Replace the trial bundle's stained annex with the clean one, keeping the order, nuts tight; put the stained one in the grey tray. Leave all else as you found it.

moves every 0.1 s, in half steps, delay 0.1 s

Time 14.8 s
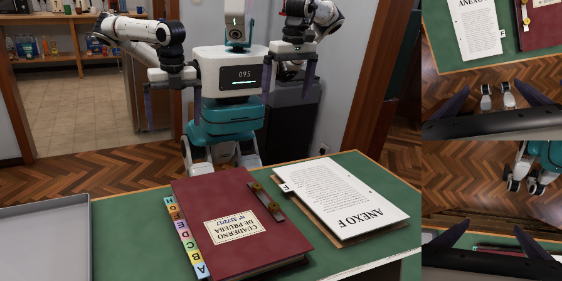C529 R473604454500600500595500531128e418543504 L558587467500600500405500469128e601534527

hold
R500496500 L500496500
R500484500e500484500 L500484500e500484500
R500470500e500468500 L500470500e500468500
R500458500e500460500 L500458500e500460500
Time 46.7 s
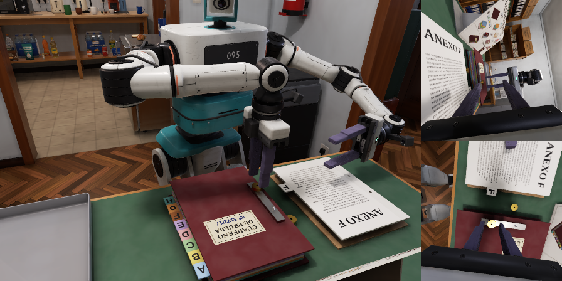C529 R531618404500600500535500406042e456553397 L578604418415505448496400498064e628587526

R499534498
R500520500
R500506500
hold
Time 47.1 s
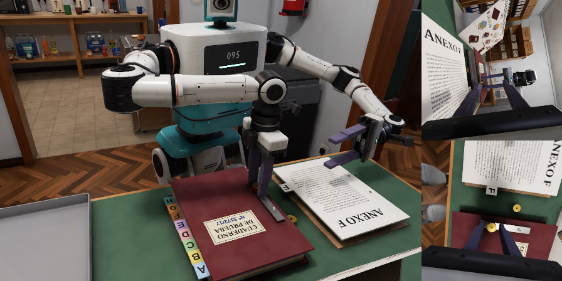C529 R531623404500600500535500406042e456556397 L578604418415505448496400498064e628587526

R500500500500500500474
hold
hold
hold
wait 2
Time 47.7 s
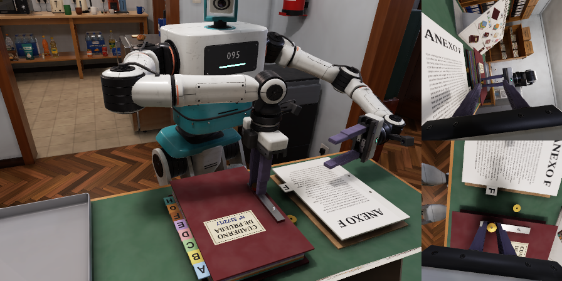C529 R531623404500600500535500406026e456556397 L578604418415505448496400498064e628587526

R500500500500494500500
R500500500500458500500
R500500500500418500500
R500500500500402500500
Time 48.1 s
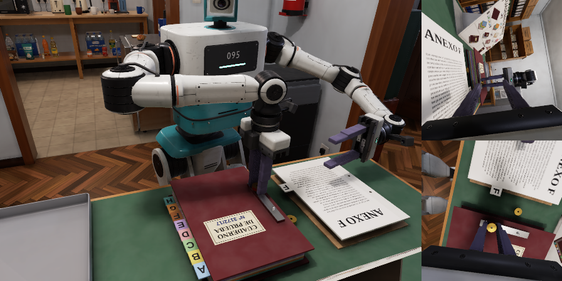C529 R531623404500600500563500422026e456556397 L578604418415505448496400498064e628587526

R500500500500400500500
R500500500500400500500
R500500500500398500500
R500500500500398500500e496496500
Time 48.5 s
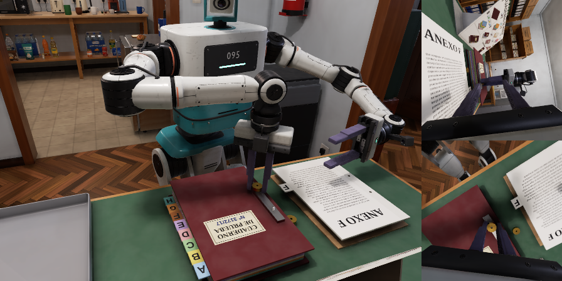C529 R531623404500600500599500487026e456557397 L578604418415505448496400498064e628587526

R502500499500400500500
R502500499500400500500
R502500499500400500500
R502500499500400500500
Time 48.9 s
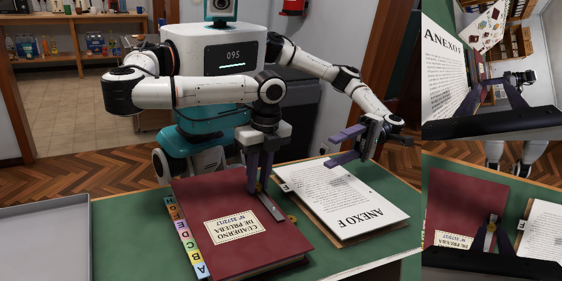C529 R531623404500600500580500559026e456557397 L578604418415505448496400498064e628587526

R502500499500406500500
R502500499500440500500
hold
hold
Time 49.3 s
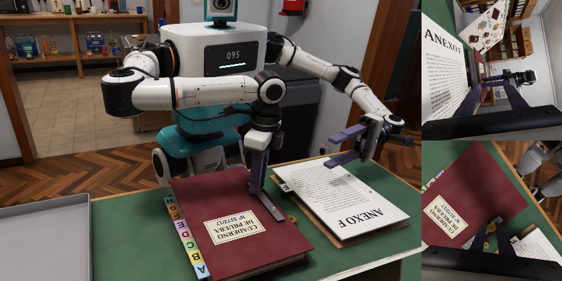C529 R531623404500600500546500589026e456558397 L578604418415505448496400498064e628587526

hold
R503500501500500500512
hold
R502500499
hold
R502500504
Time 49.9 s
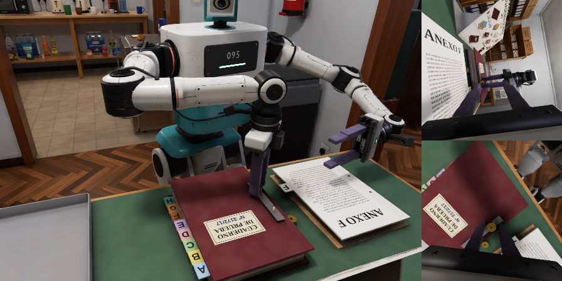C529 R531623404500600500546500589038e456558397 L578604418415505448496400498064e628587526

R505498511
R513498509
R521498497
R530498498
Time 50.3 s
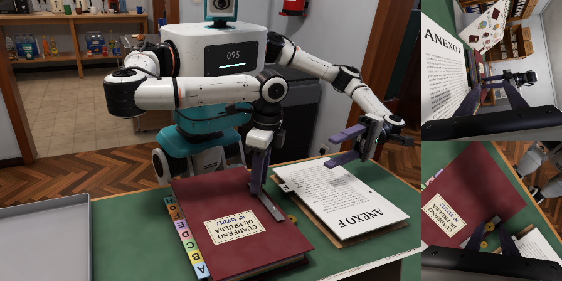C529 R532623405499600500546501589039e458558397 L578604418415505448496400498064e628587526

R533500505
R532500516501500497500
R525500530
R510500537
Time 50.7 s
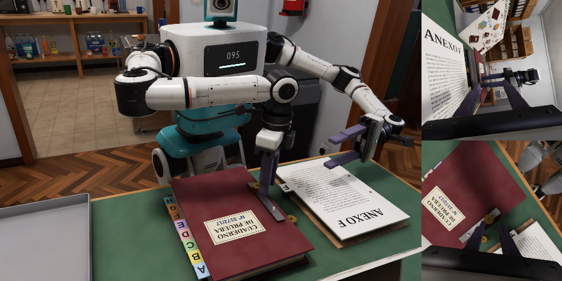C529 R538622404500600499546501589039e463558397 L578604417415505448496400497064e628587526

R498500534
R487500530
R474500525
R468500517e477496497
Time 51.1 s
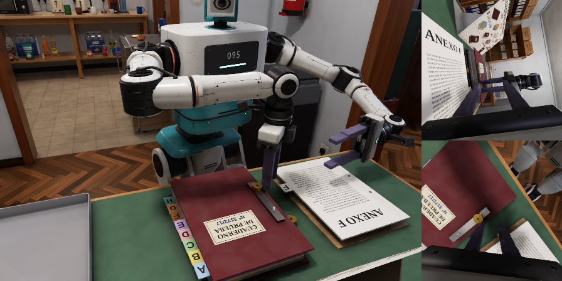C529 R538622412501600499546500589038e463558397 L579604418415505448496400498064e628587526

R468502512e472492497
R469502505
R470500496
R470500483
